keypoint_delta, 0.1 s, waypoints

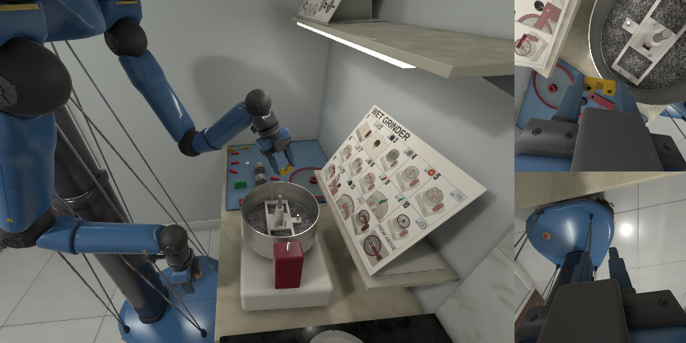R -237 719 386, -1 100 0, 8 0 -100, 26. L 71 447 627, 35 94 -6, -87 29 -40, 45. Base. Camera 758, -2 59 80, 100 4 0

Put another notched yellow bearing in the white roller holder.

R500500500 L490478423502498503493501469 B500500500
